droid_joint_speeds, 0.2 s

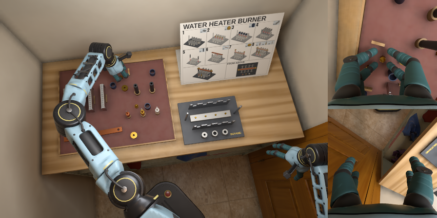R joints 78 18 -73 72 -105 99 141, 547 -77 135, 0 0 -100, 0 100 0, 112, tips 19 -66 131, 19 66 131, -19 66 131, -19 -66 131. L joints 90 94 -110 64 110 -65 34, 351 671 50, 19 -8 -98, -35 -94 1, 19, tips 19 18 131, 19 -18 131, -19 -18 131, -19 18 131. Torso joints 716. Base. Camera 150 175 1077, 21 22 -95, 73 -68 0

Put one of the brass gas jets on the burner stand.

[0.00, 0.00, 0.00, 0.00, 0.00, 0.00, 0.00, 0.00, 0.000, 0.000, 0.000, 0.000, 0.000, 0.000, 0.000, 0.000, 0.000, 0.000, 0.000, 0.000, -0.01, -0.11, 0.03, -0.20, 0.17, -0.27, -1.37, 0.83, 0.000, 0.000, 0.000, 0.000, 0.000, 0.000, 0.000, 0.000, 0.000, 0.000, 0.000, 0.000, 0.000, 0.000, 0.000, 0.00]
